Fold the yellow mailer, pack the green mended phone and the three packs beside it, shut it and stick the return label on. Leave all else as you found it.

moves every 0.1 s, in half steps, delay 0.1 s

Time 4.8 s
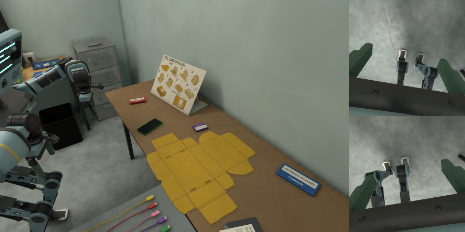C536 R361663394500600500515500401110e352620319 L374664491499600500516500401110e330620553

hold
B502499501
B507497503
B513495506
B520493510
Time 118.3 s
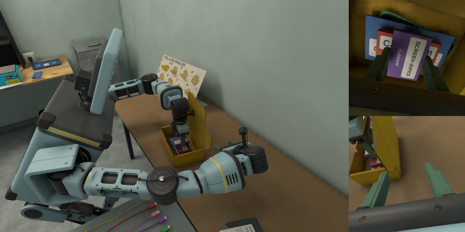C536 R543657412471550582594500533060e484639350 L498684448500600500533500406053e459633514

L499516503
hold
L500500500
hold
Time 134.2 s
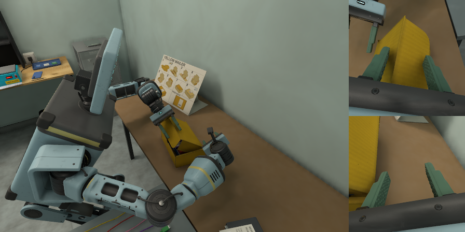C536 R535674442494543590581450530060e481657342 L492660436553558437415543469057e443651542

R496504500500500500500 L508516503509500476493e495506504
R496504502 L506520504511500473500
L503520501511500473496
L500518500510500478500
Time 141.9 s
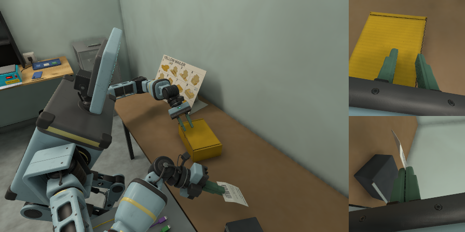C536 R531651351590542492543410509000e442637291 L510668454541563433409524467031e438652547

R502498632499496503500e601484585 L537496536501502517500
R499498631499496503500e594484593 L539494537500502518500
R496498628499496503500e584482604 L539492537500502518500
R489502629499496503500e574484607 L537496536501502517500
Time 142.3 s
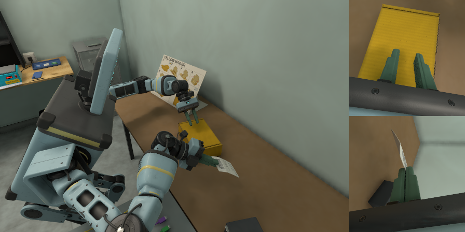C536 R531651384590544494545411511000e464634309 L518667463530567433406511469026e441651544

R483504629501496502500e564488609 L534492535500502515500
R475512626500496504500e555496618 L525500526500502513500
R472508625500496504500e544494623 L518492516502500508500
R471512626499496503500e534496621
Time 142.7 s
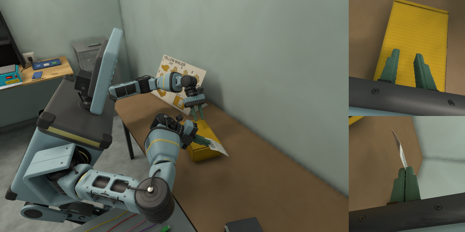C536 R527652412589546497546412512000e479631334 L525665469521570432404501471026e446648539

R470512624501496502500e523498621 L501500502500500500500
R471510622501496502500e514502619
R473510612499496503500e504498608
R480508584e499502582
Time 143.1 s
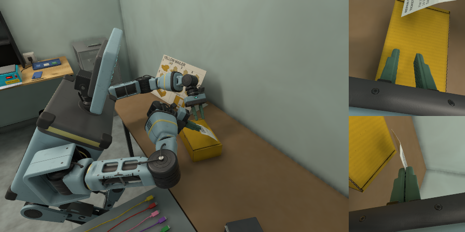C536 R521654438588548499548413514000e484631360 L525665470521571432404500471026e446647538

R486504555500496500500e497502550
R495502527
hold
R500500500
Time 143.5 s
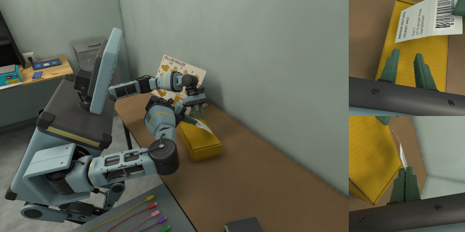C536 R519655449588548500548413515000e484631373 L525665470521571432404500471026e446647538

hold
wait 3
R499500498
hold
hold
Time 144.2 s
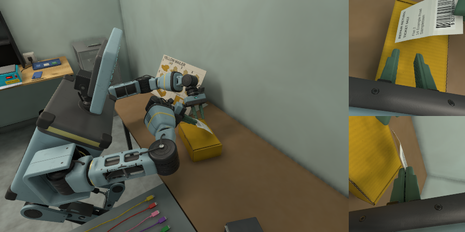C536 R519655449588548500548413515000e484631373 L525665470521571432404500471026e446647538

hold
R505518502
R511536504
R508538503
R500528500
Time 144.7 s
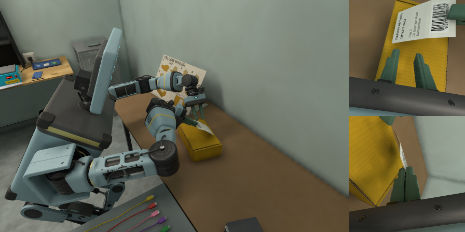C536 R520659449588548500548413515000e484633373 L525665470521571432404500471026e446647538

R490524498 L500500500
R485524496
R485524496
R487526495 L502502495
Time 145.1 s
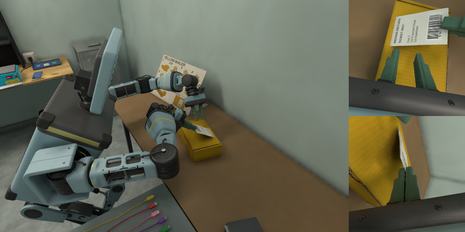C536 R518664449588548500547413515000e484636373 L525665470521571432404500471026e446647538

R489528496 L511514466
R491530495 L522526433
R494530496 L526534417
R496526497e500506500 L524532423500498500500
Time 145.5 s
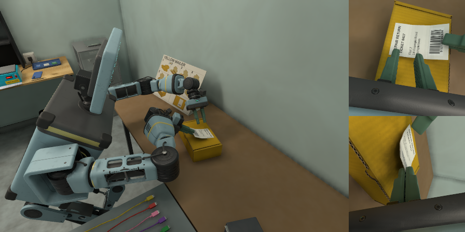C536 R516670448588548500547413515000e485640373 L528668462521570432404500471026e450649534

R498514501 L514530454
L504524485
L501522502
R500500500501500502514 L499518503
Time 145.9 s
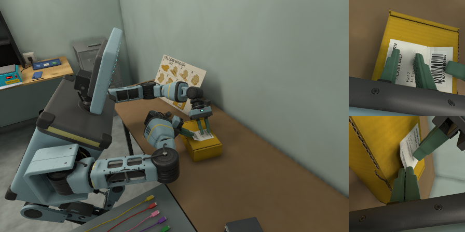C536 R515674447588548500547413515000e485641373 L531675452521571432405500470026e454651526

L499518503
hold
hold
R496502500
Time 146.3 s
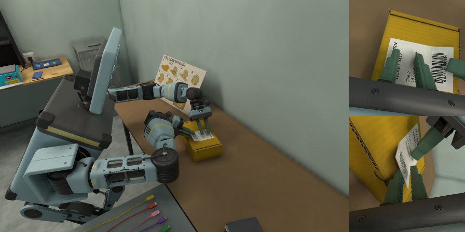C536 R515674447588548500547413515014e485641373 L531675452522569431405500470026e453652527

R485500496
R474498492498500501500
R469498490
R473494489
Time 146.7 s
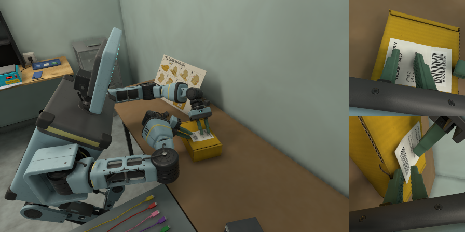C536 R511673446588548500547413515014e485641373 L531675452522569431405500470026e453652527

R481480474499500507500e500464482
R490464454497500512540e499428456 L500514500
R503454435495500518540e493410433 L495500498
R514450421492500521539e489428415 L485484496
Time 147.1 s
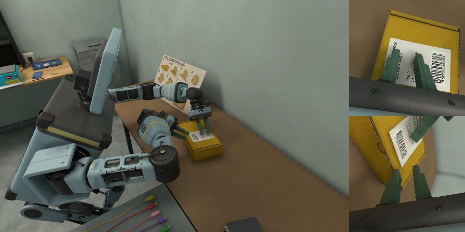C536 R507668439585553500552416517028e485634368 L531675452521570431405500470026e453652527

R525452411491500524500e486458403 L453476484e484484532
R535454409493500523500e480474401 L425482477
R541458408493500523500 L441510483
R544458409493500523500 L474526492
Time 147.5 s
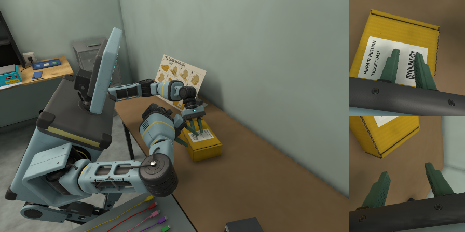C536 R514657420574567496566428521060e481622348 L520672448522571433405501470026e450650532

R543462412492500521500 L493532499
R537462419493502519500 L497522499
R527472439495502513500 L498520501
R520484462498500510540
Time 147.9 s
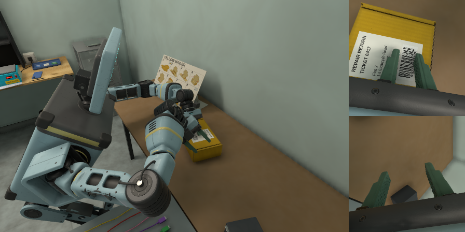C536 R522649401563577493576440524060e476620332 L518675448522570432405501470026e448652534

R511494482498500505540
R504498494498500501540
R501500502500500500535
hold
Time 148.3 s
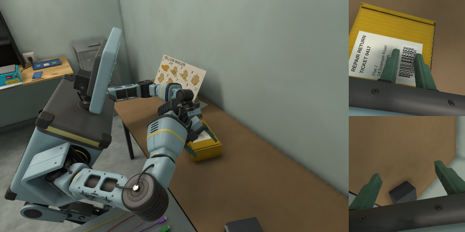C536 R523648398561579492578443525097e474620329 L518675448522569431405500470026e448653534

R503502501 L502520499
L502516499
L500498500
L500476504503500501540
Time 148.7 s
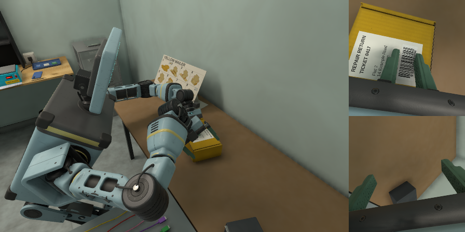C536 R523648398560579492578443524110e474620329 L518675448521570432405500470026e448653534

L492460517502500499540
L483458534502500499540
L475458551500500500540
L469454561500500500540
